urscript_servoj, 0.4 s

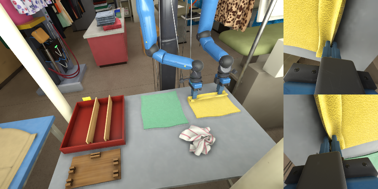R joints -41 -2 90 -6 -83 -41, 364 -1 25, 13 -2 -99, 98 -13 13, 9. L joints -7 -11 99 0 -80 -91, 386 179 25, 13 -2 -99, -98 13 -13, 5. Torso joints 796. Base. Camera 978 -448 708, -74 11 -66, 24 96 -12
servoj([-0.7094, -0.0430, 1.5705, -0.1015, -1.4406, -0.7163]) # right
rq_move(231) # right
servoj([-0.1147, -0.1971, 1.7228, 0.0076, -1.3991, -1.5890]) # left
rq_move(242) # left
set_torso([0.796])
set_base([0.000, 0.000, 0.0000])

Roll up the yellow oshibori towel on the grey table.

servoj([-0.5456, 0.1320, 1.4562, 0.0790, -1.6946, -0.8825]) # right
rq_move(240) # right
servoj([-0.1223, 0.0364, 1.5691, -0.0034, -1.7361, -1.5809]) # left
rq_move(238) # left
set_base([0.000, 0.000, 0.0002])
